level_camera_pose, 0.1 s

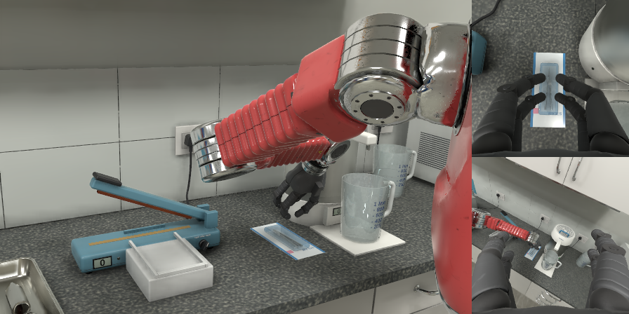R 465 -30 917, -69 29 67, 58 -34 74, 126, tips 18 -74 147, 18 74 147, -18 74 147, -18 -74 147. L 152 466 1184, -26 86 44, 86 -1 52, 15, tips 18 15 147, 18 -16 146, -18 -15 146, -18 16 146. Camera 553, 1 27 96, 100 -4 0
R616493479431529567558466574126t500500500i500500500m500500500r500500500 L538616546474586544586499552015t500500500i500500500m500500500r500500500

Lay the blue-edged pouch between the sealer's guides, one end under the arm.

L537622547474586544586499552029t500509500i500491500m500491500r500508500
